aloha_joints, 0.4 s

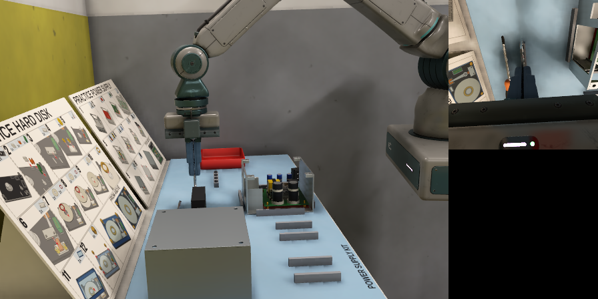R joints -19 48 1 82 -1 50 100, 625 201 104, 0 0 -100, -98 -18 0, 1. Torso joints 547. Base. Camera 422 1097 369, 15 -96 -24, -99 -14 -3
[-0.332, 0.833, 0.015, 1.439, -0.012, 0.866, 1.741, 0.01, 0.547, 0.000, 0.000, 0.000]

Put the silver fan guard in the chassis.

[-0.333, 0.766, 0.012, 1.441, -0.008, 0.932, 1.737, 0.00, 0.547, 0.000, 0.000, 0.000]
